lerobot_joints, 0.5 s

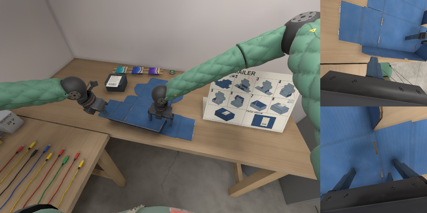R joints 97 21 -124 115 -98 58 -70, 596 17 15, 0 0 -100, -28 -96 0, 109. L joints 84 74 -102 134 74 -60 45, 559 288 117, 18 -26 -95, -33 -93 19, 0. Torso joints 759. Base. Head 2 48. Camera 136 7 657, 67 2 -75, 3 -100 0
{"right_j1.pos": 97.0, "right_j2.pos": 21.3, "right_j3.pos": -124.4, "right_j4.pos": 115.1, "right_j5.pos": -98.3, "right_j6.pos": 58.3, "right_j7.pos": -69.7, "right_grip.pos": 99, "left_j1.pos": 84.3, "left_j2.pos": 73.9, "left_j3.pos": -101.8, "left_j4.pos": 134.3, "left_j5.pos": 73.6, "left_j6.pos": -60.5, "left_j7.pos": 45.0, "left_grip.pos": 0, "t1.pos": 759.3, "forward.pos": 0.0, "left.pos": 0.0, "turn_left.pos": 0.0, "pan.pos": 2.0, "tilt.pos": 48.0}

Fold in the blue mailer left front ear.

{"right_j1.pos": 95.9, "right_j2.pos": 21.0, "right_j3.pos": -125.0, "right_j4.pos": 114.1, "right_j5.pos": -99.0, "right_j6.pos": 57.6, "right_j7.pos": -69.9, "right_grip.pos": 100, "left_j1.pos": 78.1, "left_j2.pos": 72.9, "left_j3.pos": -106.0, "left_j4.pos": 129.9, "left_j5.pos": 66.0, "left_j6.pos": -49.8, "left_j7.pos": 44.4, "left_grip.pos": 0, "t1.pos": 757.9, "forward.pos": -0.1, "left.pos": 0.0, "turn_left.pos": 0.0, "pan.pos": 2.1, "tilt.pos": 47.9}
